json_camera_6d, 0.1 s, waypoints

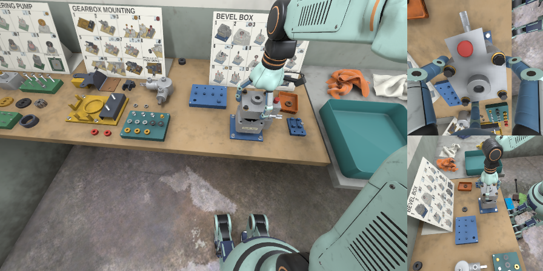R 183 -114 557, -1 53 85, -77 54 -34, 104, tips 0 -61 147, 52 29 147, -51 30 147. Camera 560, 0 -53 -85
{"arm": {"position": [0.183, -0.114, 0.557], "rotation": [0.638, 0.657, -0.402, -0.770, 0.540, -0.340], "gripper": 0.104, "thumb": [0.000, -0.061, 0.147], "index": [0.052, 0.029, 0.147], "middle": [-0.051, 0.030, 0.147]}}

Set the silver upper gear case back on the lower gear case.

{"arm": {"position": [0.182, -0.111, 0.562], "rotation": [0.633, 0.662, -0.401, -0.774, 0.538, -0.334], "gripper": 0.089, "thumb": [0.000, -0.029, 0.143], "index": [0.008, 0.003, 0.135], "middle": [-0.007, 0.004, 0.135]}}
